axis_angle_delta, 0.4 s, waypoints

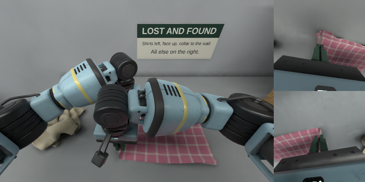R 414 53 70, 7 1 -100, 6 100 1, 7. L 572 43 70, 0 0 -100, -6 -100 0, 3. Base. Head 0 40. Camera 214 -1 474, 77 0 -64, 0 -100 0

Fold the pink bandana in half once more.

right position: 0.0 -0.5 0.4; rotation: -0.57 -0.82 -0.05 0.2; gripper: 0.5
left position: 0.0 -0.5 0.4; rotation: -0.96 0.02 -0.27 0.1; gripper: 0.0
head: 0.0 0.2
